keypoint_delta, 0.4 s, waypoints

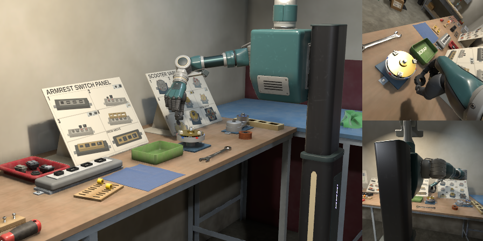R -7 400 1985, 1 100 -1, -33 0 -95, 16, tips 15 26 124, 16 69 125, 7 45 65, -10 42 58, -22 41 52. Base. Camera 515, 0 21 98, 100 0 0

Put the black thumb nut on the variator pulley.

R521501470487499488516499514t500504499i500496499m500500501r500500500l501500500 B500500500
